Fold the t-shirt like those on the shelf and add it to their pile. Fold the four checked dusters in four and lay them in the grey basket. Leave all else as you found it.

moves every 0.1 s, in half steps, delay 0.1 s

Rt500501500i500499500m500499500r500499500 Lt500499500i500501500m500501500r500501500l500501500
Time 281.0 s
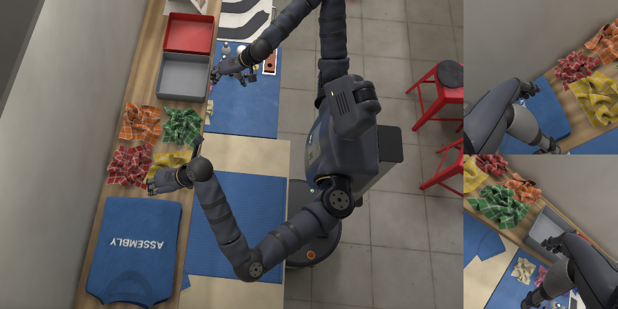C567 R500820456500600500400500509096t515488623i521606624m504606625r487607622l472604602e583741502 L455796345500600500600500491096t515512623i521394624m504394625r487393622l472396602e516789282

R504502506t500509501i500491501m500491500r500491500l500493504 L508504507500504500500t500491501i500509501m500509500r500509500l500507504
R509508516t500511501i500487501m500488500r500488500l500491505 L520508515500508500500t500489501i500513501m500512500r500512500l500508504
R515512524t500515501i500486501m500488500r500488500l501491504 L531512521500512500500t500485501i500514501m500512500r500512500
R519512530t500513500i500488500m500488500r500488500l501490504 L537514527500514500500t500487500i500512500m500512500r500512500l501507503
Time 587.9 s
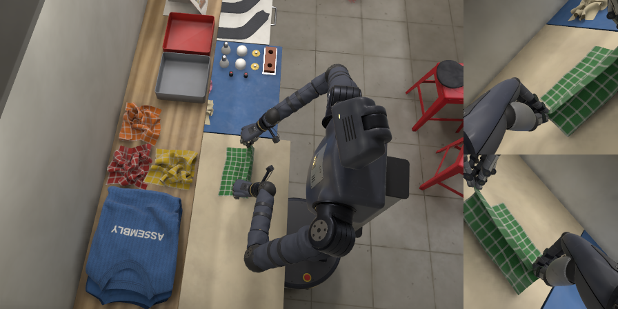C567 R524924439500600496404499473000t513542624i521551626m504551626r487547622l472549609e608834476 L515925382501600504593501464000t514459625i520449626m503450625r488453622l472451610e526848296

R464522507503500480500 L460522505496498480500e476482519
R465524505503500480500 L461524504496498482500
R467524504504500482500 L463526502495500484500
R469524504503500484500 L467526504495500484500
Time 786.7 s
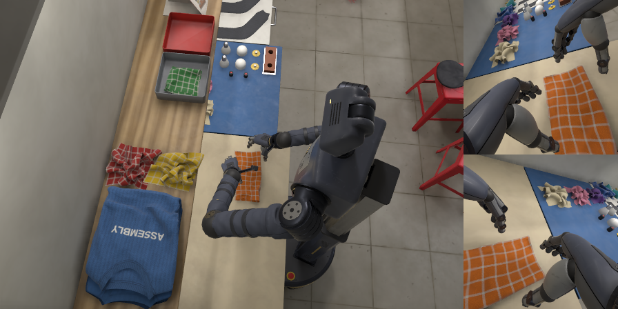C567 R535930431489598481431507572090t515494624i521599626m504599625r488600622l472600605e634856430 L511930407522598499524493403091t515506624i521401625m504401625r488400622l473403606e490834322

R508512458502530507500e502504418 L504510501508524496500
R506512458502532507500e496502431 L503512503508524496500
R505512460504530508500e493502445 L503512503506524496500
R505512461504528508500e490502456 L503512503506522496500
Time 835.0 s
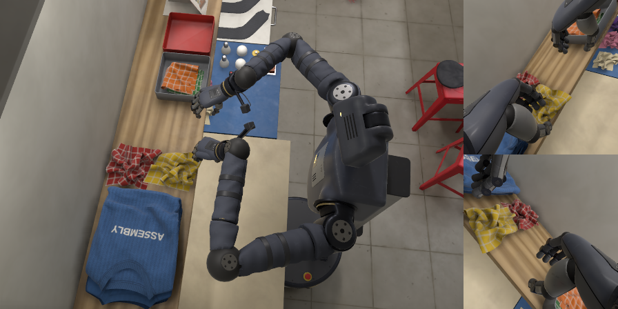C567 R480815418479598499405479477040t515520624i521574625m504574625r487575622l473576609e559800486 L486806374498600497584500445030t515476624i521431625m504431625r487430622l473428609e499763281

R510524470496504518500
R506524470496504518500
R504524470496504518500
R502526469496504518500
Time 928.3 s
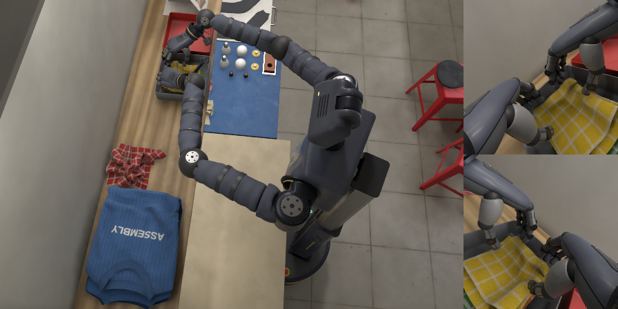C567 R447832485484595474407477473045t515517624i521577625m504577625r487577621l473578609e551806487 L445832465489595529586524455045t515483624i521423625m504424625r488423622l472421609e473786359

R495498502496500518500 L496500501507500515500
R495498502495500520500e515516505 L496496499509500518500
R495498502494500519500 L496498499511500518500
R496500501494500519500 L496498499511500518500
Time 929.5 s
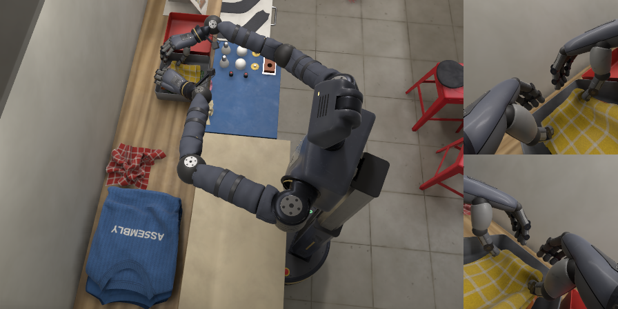C567 R442829486454582465420445477045t515517624i521577625m504577625r487577621l473578609e556816485 L440829466463582543574554461045t515483624i521423625m504424625r488423622l472421609e472790355

R498484499 L498484499
R503482499501500496500 L502480501499500497500
R506478500502500494500 L506476500498500495500
R509470499503500491500 L511470499495500490500
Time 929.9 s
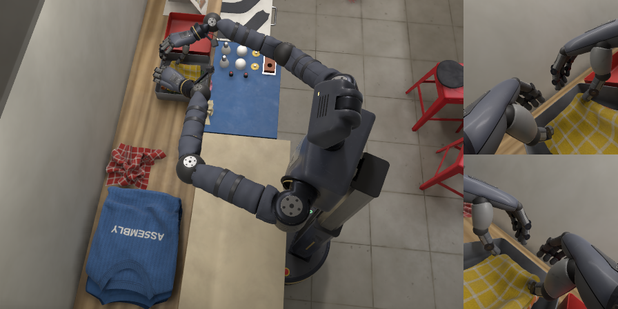C567 R442826486456583466419447476045t515517624i521577625m504577625r487577621l473578609e555814486 L440826466464583543575553461045t515483624i521423625m504424625r488423622l472421609e471788355

R511468498505500487500e500482506 L513468498494500487500e499466502
R514464496506500483500e499462516 L513466498493500485500
R516466495505500480500 L513464498491500484500
R515466499504500482500 L515466499491500484500
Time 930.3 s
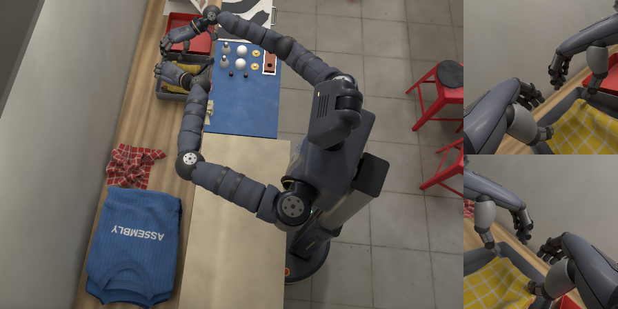C567 R445818486465588469413457475045t515517624i521577625m504577625r487577621l473578609e555809489 L443819465472588538580543458045t515483624i521423625m504424625r488423622l472421609e471782355

R514472496505500485500 L515472499493500485500
R511476498505500487500 L511476499494500487500
R507482498503500491500 L506482500494500492500
R503490499502500494500 L503490499498500495500
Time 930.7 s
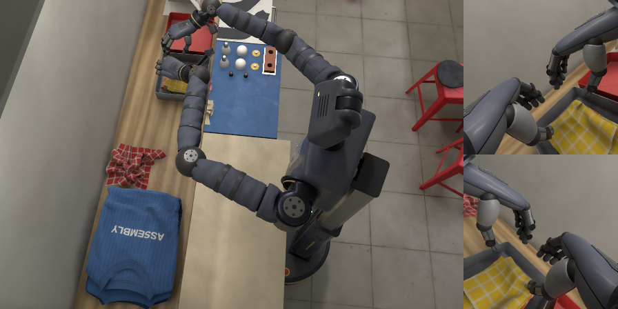C567 R449813485475593472409468474045t515517624i521577625m504577625r487577621l473578609e555802491 L446813465482593533584532456045t515483624i521423625m504424625r488423622l472421609e472777356

hold
hold
hold
hold
B499500502
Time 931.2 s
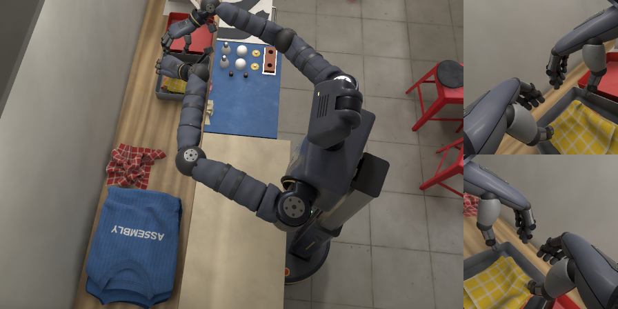C567 R449812485477593472409469473045t515517624i521577625m504577625r487577621l473578609e554800491 L446812465483593533584531456045t515483624i521423625m504424625r488423622l472421609e472776357

B494500512
B486500529
R503496492 B478499546
L505494487 B473499557
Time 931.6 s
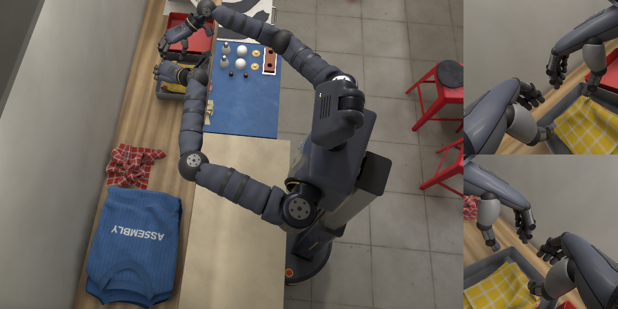C567 R445813477479593470410469469045t515517624i521577625m504577625r487577621l473578609e552800488 L444813457481593531587530460045t515483624i521423625m504424625r488423622l472421609e475776351

R503492484 B471498559
B473499555
L499500502 B478499543
R499504515 B487500527
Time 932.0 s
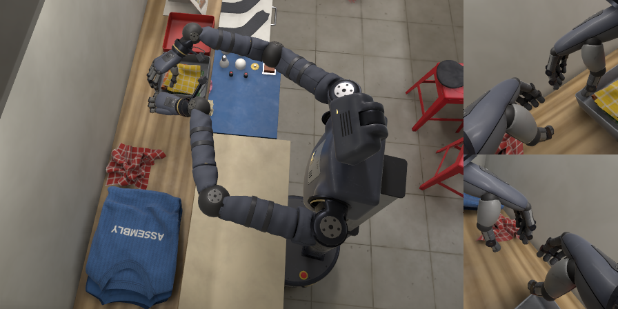C567 R440811443484593468417469453045t515517624i521577625m504577625r487577621l473578609e541800476 L442812423476593528592531476045t515483624i521423625m504424625r488423622l472421609e490776327

L495504513 B495500510
R495506513 L495504513
hold
hold
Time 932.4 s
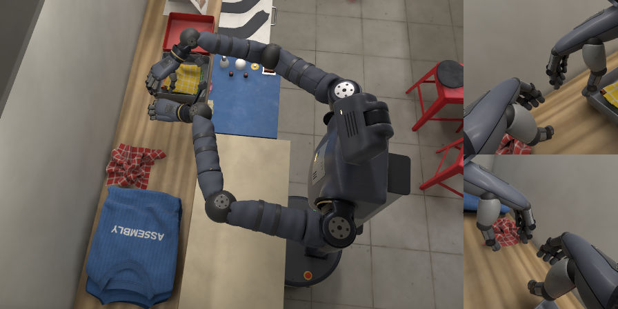C567 R439812440485593467419469451045t515517624i521577625m504577625r487577621l473578609e539800472 L442812420475593527593531479045t515483624i521423625m504424625r488423622l472421609e495776321

hold
R505498480503502499500t500502500i500499500m500499500r500499500l500499500 L503496480498504499500t500497500i500501500m500502500r500502500l500502500
R503504472507506498500t500505500i500495500m500496500r500495500l500496500 L499500466495508496500t500494500i500505500m500505500r500505500l500506500
R500508464509508499500t500505500 L494502456492512493500r500505500
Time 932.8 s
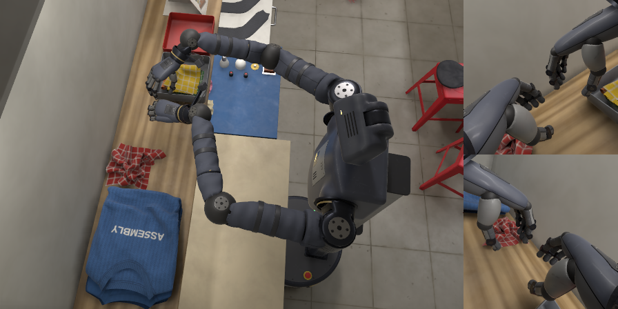C567 R440812438485594469418471451043t515518624i521576625m504576625r487576621l473578609e539800472 L442812417476593526593530477043t515482624i521424625m504425625r488424622l472422609e495776321

R498510457510508497500t500505500i500495500m500496500r500495500l500496500 L492502449490514492500t500495500i500505500m500505500r500505500l500505500
R500510449510508497500i500496500m500496500r500497500l500497500 L491502440489516494500t500498500i500501500m500501500
R502508446510508497500t500504499i500498499m500499500 L493502434487518494500t500492498i500504499m500502499e499488442
R504508446512508496500t500501500i500498500m500498500 L494500430486518493500t500498499i500501500m500501500
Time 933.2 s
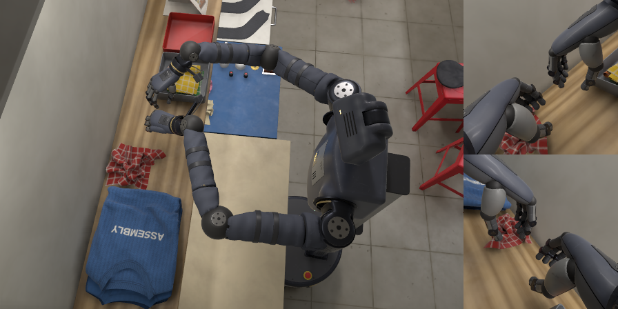C567 R439815429485596476414476455032t515523624i521570625m504571625r488570621l473573609e539801472 L441813405484596521591523465032t515476624i521429625m504429625r488430622l472428609e494775310

R504510446512510496500t500505499i500498500l500499500 L494500430486518493500t501491498i500505499m500503499
R503512448510510495500t501511497i500494499m500497499 L494502430486520493500t500501500i500499500m500499500
R502514450510510495500t500502500i500499500m501500500 L493502428485522495500t500494499i500503500m500501500
R501512454512508496500t500496501i500502500m500500501 L491502427484522497500t499506502i500498501m500499501
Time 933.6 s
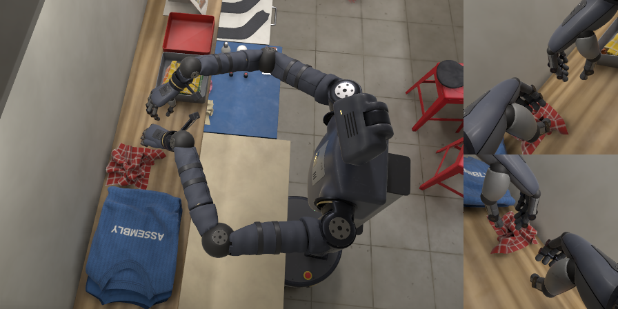C567 R440817417488598486410483459022t516531622i521566624m504569624r488570621l473572609e536800468 L440813389491599512585514449025t516471623i521432625m504431624r488430622l472428609e494773297

R502512456512508496500 L492504430482520496500e508494458
R503514461510508495500 L495502433484520497500t500506501e509490461
R504518463510508495500 L496502437486520497500
R505520466513508494500 L496502444486518497500
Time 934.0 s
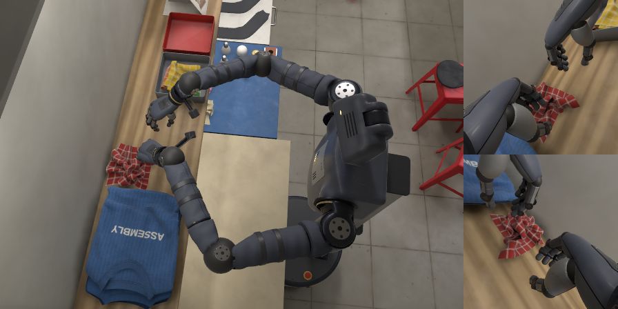C567 R440821408491599495407490464030t515525624i521569625m504570626r488570621l473572609e531799463 L438814374494600501576506435030t515475624i521431625m504430625r488430622l472428609e496772287

R503522465513508494500e481490475 L495502447488516498500
R503524465511510493500 L496502456490512499500
R505526468511510493500 L495502465492510499500
R504524470513508494500 L498500476494508500500
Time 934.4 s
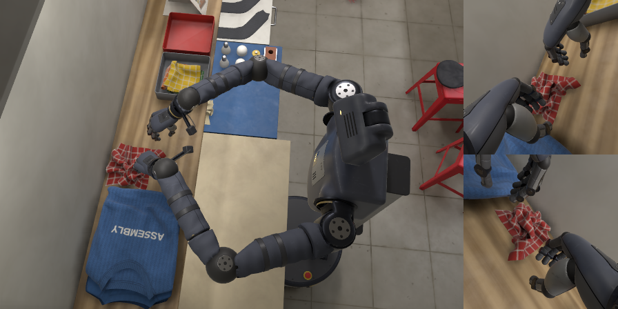C567 R441826401496600504405497470030t515525624i521569625m504570626r488570621l473572609e527797457 L437815363495600493568499427030t515476624i521431625m504430625r488430622l472428609e498773280

R505522472511506493500 L499500485496504501500
R505522474508506494500
R503520478508506494500
R504516482508504496500 L502500501
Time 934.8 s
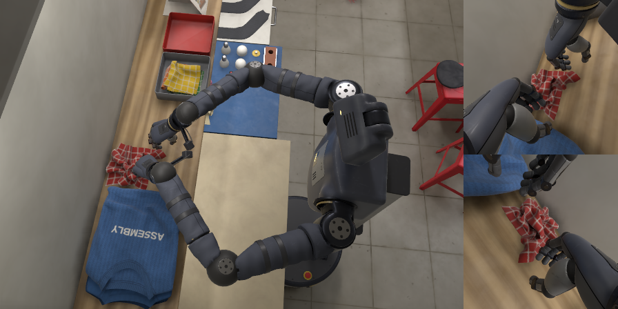C567 R442831395501599512403504475030t515525624i521569625m504570626r488570621l473572609e523797451 L437815360494599491566497425030t515476624i521431625m504430625r488430622l472428609e498773279

R502512488505504498500
R503508492
hold
hold
